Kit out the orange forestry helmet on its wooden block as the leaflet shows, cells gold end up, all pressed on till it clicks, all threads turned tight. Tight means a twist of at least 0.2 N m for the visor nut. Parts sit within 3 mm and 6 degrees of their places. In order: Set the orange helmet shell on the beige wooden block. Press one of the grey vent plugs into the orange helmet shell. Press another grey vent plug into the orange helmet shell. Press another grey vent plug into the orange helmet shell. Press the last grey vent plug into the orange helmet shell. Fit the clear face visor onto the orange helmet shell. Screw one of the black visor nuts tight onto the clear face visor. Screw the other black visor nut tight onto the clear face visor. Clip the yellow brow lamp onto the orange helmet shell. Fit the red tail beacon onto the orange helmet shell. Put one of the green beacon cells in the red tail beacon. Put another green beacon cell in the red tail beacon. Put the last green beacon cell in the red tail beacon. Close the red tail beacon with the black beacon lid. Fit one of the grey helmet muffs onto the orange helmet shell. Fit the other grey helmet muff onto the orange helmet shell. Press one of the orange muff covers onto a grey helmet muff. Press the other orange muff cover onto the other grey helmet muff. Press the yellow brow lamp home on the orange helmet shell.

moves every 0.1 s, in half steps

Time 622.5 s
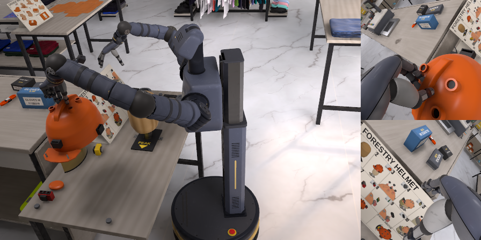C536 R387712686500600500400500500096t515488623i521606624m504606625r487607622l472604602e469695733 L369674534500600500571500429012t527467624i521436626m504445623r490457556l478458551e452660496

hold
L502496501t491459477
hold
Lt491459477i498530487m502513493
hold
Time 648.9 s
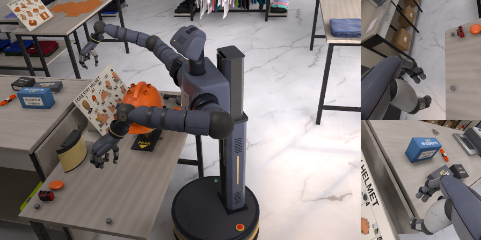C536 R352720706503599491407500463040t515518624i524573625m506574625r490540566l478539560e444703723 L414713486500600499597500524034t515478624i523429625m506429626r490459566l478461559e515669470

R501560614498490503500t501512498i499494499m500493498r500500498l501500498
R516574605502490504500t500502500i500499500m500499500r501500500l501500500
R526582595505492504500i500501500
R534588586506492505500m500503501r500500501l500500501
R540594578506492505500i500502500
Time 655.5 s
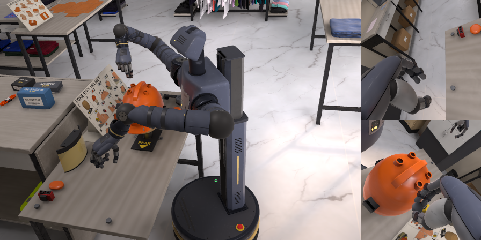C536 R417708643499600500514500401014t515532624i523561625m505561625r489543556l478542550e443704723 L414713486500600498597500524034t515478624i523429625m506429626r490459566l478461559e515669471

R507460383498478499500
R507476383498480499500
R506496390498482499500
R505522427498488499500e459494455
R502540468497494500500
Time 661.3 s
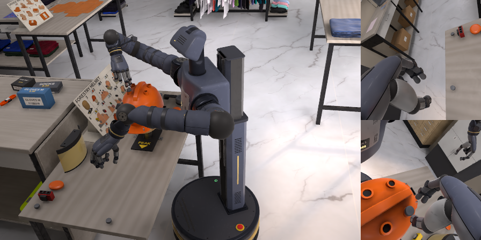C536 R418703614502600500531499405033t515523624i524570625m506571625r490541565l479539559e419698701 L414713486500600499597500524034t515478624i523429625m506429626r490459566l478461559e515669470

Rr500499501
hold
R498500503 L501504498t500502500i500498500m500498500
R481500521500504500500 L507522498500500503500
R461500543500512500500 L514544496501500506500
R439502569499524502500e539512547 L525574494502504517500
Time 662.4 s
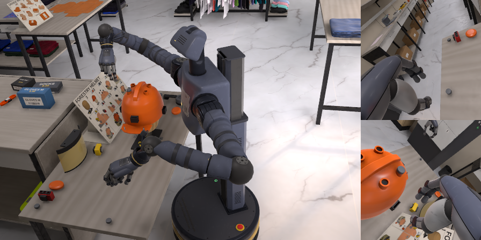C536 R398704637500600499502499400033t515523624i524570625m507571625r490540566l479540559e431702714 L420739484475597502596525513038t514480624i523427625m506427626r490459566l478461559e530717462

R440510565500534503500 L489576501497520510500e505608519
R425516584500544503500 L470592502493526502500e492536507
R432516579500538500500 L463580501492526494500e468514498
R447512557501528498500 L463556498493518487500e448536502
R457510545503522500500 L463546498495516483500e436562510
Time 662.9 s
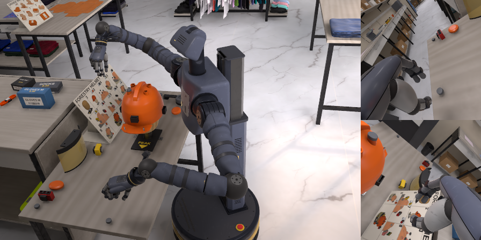C536 R381707656499600499470499405033t515523624i524570625m507571625r490540566l479540559e437704719 L413759484476597503597524492038t514480624i523427625m506427626r490459566l478461559e524735464

R459508542502522501500 L464544500495516483500e429560515
R448512556500526500500 L458556498496518479500e422552517
R429518579501532498500 L445572492494520475500
R427520582501530498500 L447574493496518479500
R442518563500520500500 L464562494497510490500
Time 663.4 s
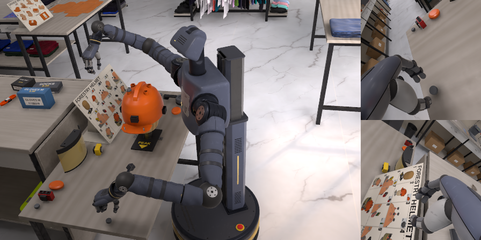C536 R365711673500600500447500415033t515523624i524570625m507571625r490540566l479540559e437705719 L401775483496600502597504475038t514480624i523427625m506427626r490459566l478461559e502748469

R467508538502510501500 L485538496
R492500514502504501500 L500514497499500502500
R500498500
L500498500500500500500
hold
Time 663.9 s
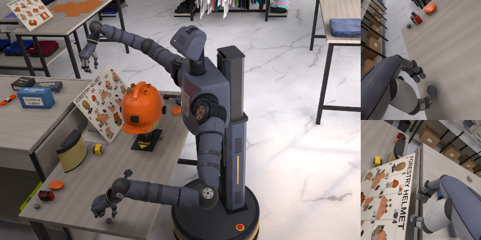C536 R361712678500600500443500418033t515523624i524570625m507571625r490540566l479540559e436705719 L399781482497600501596503473038t514480624i523427625m506427626r490459566l478461559e500750471

hold
L500512500
L499528502
L498538503
L497538500
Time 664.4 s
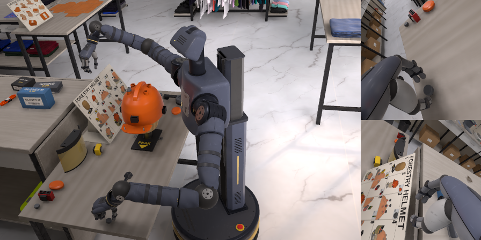C536 R361712678500600500443500418033t515523624i524570625m507571625r490540566l479540559e436705719 L398785483497600501596503473038t514480624i523427625m506427626r490459566l478461559e500752472

L500528500
hold
hold
Lt501499500i500501500m500501500
Lt501495500i500505500m500506500
hold
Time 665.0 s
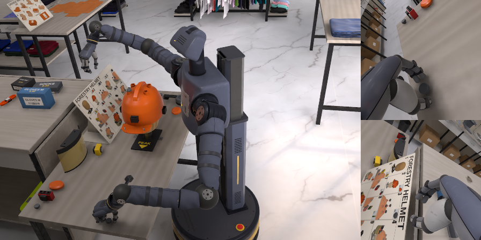C536 R361712678500600500443500418033t515523624i524570625m507571625r490540566l479540559e436705719 L398789483497600501596503473035t515479624i523428625m506429626r490459566l478461559e501753472

Lt500495500i500505500m500506500
Lt500496500i500505500m500506500
Li500505500m501506500
Lt500496500i500505500m501506500
Lt500496500i500505500m500506499
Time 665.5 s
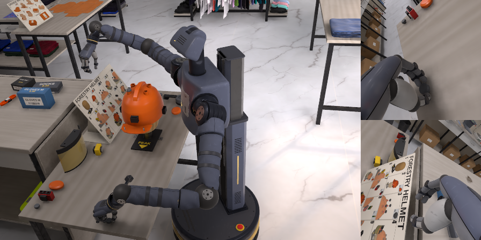C536 R361712678500600500443500418033t515523624i524570625m507571625r490540566l479540559e436705719 L398789483497600501596503473020t516473624i523437625m507438626r490459566l478461559e501753472

Lt499501500i500505500m500501499
Li500505500
Li500506500
Lt501491498i500502499m500504499
Lt502484496i499503498m499507498r500500497l501500498
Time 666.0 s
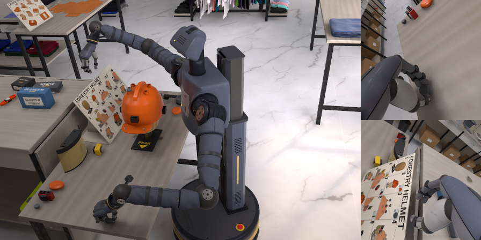C536 R361712678500600500443500418033t515523624i524570625m507571625r490540566l479540559e436705719 L398789483497600501596503473018t515474624i524442626m507440625r490459566l478461559e501753472

Lt502487497i499502498m499505498
Lt502487497i499505498m499506498r500500497l501500497
Lt501486497i499507498m500507497r500500497
Lt501485496m500508497l500500498
Lr500500497l500500498
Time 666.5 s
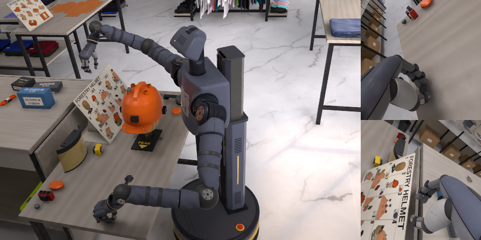C536 R361712678500600500443500418033t515523624i524570625m507571625r490540566l479540559e436705719 L398789483497600501596503473015t516471624i524441625m506440625r490459561l479460556e501753472

Ll500499498
Lr500499497l500499498
L500484500
L500458503502502501500r500499498l500499498
L504428521500508500500
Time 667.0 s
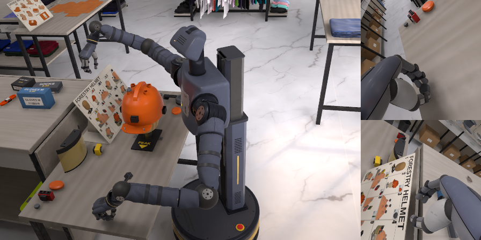C536 R361712678500600500443500418033t515523624i524570625m507571625r490540566l479540559e436705719 L398783484496600501596504472015t516471624i524441625m506440625r490458557l478459552e500752472

L511406550500516500500i498507497r499499498l500499498
L515400574500524500500
L518402583500530500500t501483495i498508497m500509496r499499499
L520406587500530500500t501481494i499509497m500510495
L521406586500528500500t501479493i499510496m499511495
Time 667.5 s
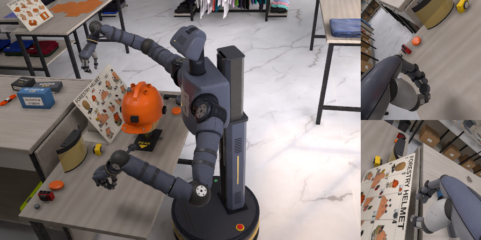C536 R361712678500600500443500418033t515523624i524570625m507571625r490540566l479540559e436705719 L403757504496600501587504450015t516471624i524441625m507441625r490457556l478458551e493746470

L518416573500522500500m499511495
L513434554503516500500i498509497
L508460532
L503484512t501486496i498506498m500508496
L500498503500502500500
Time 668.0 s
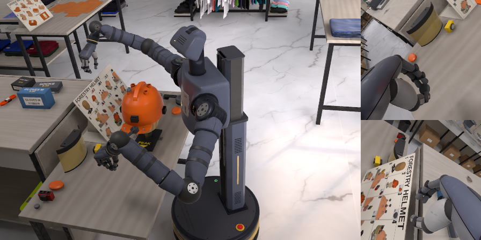C536 R361712678500600500443500418033t515523624i524570625m507571625r490540566l479540559e436705719 L406744514496600502581504442015t515470624i524441625m506441625r490457556l478458551e485742471

hold
hold
B500500497
B500500489
B500500477
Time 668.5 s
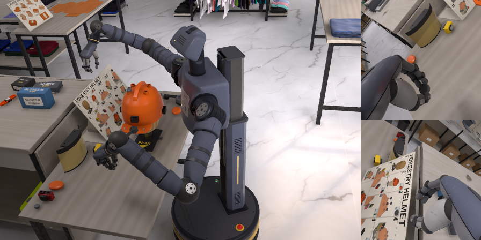C536 R363712681500600500441500419033t515523624i524570625m507571625r490540566l479540559e438705720 L404745517496600502580504440015t515471624i524441625m506441625r490457556l478458551e483742471

R502500504 B500500465
B500500455
R502500504 L500500503 B500500447
L500500503 B500500439
R502500501 B500500432
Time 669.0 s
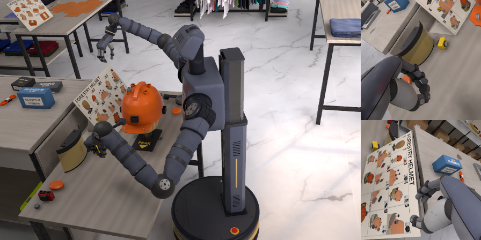C536 R381712709500600500427500432033t515523624i524570625m507571625r490540566l479540559e460705731 L390745540497600503567504425015t515471624i524441625m506441625r490457556l478458551e461742479

B500500427
L499498502 B500500424
R502498501 B500500422
B500500422
B500500424
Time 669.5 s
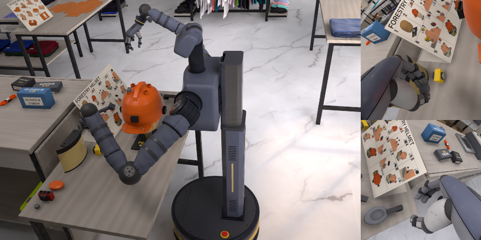C536 R418712743500600500410500456033t515523624i524570625m507571625r490540566l479540559e500705741 L377744579498600504542504409015t515471624i524441625m506441625r490457556l478458551e428742499

B500500427
B500500432
L501500498 B500500438
B500500446
R498500499 B500500455
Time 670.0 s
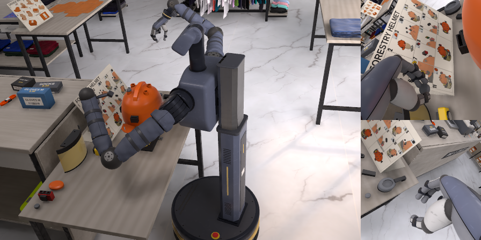C536 R454712762500600500402500478033t515523624i524570625m507571625r490540566l479540559e535705741 L376744612499600504520504402015t515471624i524441625m506441625r490457556l478458551e406742524

R497500498 L500500497 B500500465
B500500476
B500500488
R497500498 L498500496
hold
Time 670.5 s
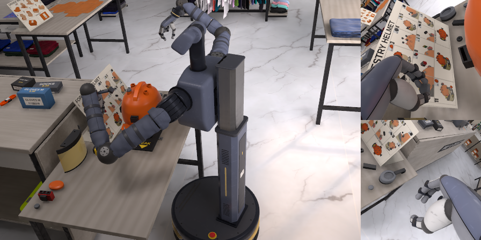C536 R464712765500600500401500484033t515523624i524570625m507571625r490540566l479540559e545705739 L377744619499600504514504401015t515471624i524441625m506441625r490457556l478458551e400742532

hold
hold
hold
L515476504500504500500
L532450508500510500500
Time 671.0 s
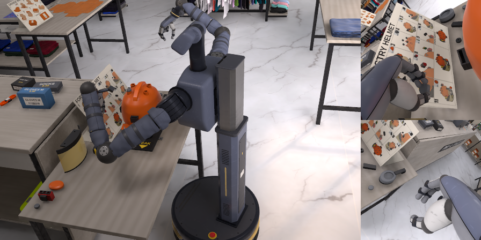C536 R464712765500600500401500484033t515523624i524570625m507571625r490540566l479540559e545705739 L379741620499600504512504401015t515471624i524441625m506441625r490457556l478458551e400741533

L550420511502520501500
L562400516502528501500
L567388518500536500500
L569390519500540500500t501483495m499510495e466426555
L582400519500540500500t501481494i499508497m499511494e473420540
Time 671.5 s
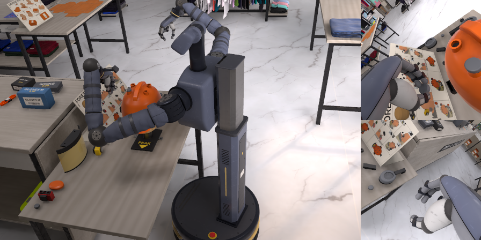C536 R464712765500600500401500484033t515523624i524570625m507571625r490540566l479540559e545705739 L394716624499600505485505401015t515471624i524441625m506441625r490457556l478458551e392728545

L596416520501538498500t502479493i498509497m499512494e481426543
L609438520501536498500e487444548
L611464522501530498500e492468552
L579504517501520498500
L539536508501510498500
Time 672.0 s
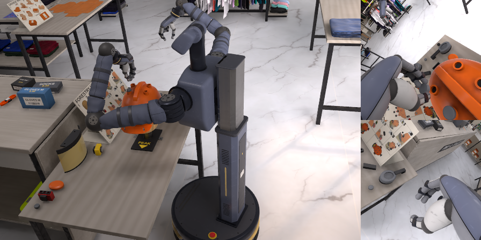C536 R464712765500600500401500484033t515523624i524570625m507571625r490540566l479540559e545705739 L421705629500600506456505410015t516470624i523441625m506441625r490457556l478458551e388716557

L512532502501504498500
L501512498t500486496i499506498m500509496
hold
hold
hold
